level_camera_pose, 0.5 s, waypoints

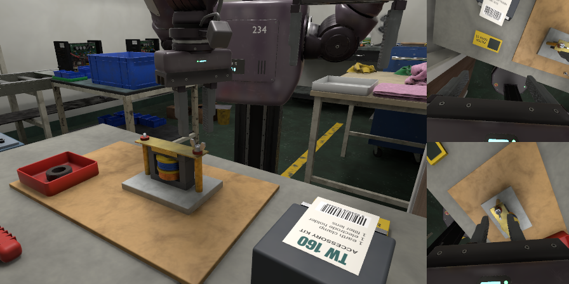R -30 146 446, 0 100 0, -86 0 -51, 34. L 180 37 430, 0 100 0, -94 0 34, 110. Base. Camera 288, 0 36 93, 100 1 0
R493537362500600500414500449034 L545509357500600500406500534110 B500500500

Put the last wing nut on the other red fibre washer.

R489538369500600500456500410034
